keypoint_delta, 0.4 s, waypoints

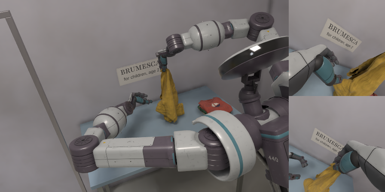R 36 625 1300, -6 98 16, -29 -17 94, 0, tips 23 51 154, 31 66 156, 6 60 154. L -92 814 1265, 78 44 44, 48 1 -88, 45, tips 21 -25 153, 30 -91 154, 6 -91 155. Base. Camera 1030, -7 53 85, 99 13 0

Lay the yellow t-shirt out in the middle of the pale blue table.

R501500501499500499499500499t503534484i497475488m500491494 L529504516491498530482500514t500500500m500501500 B500500500
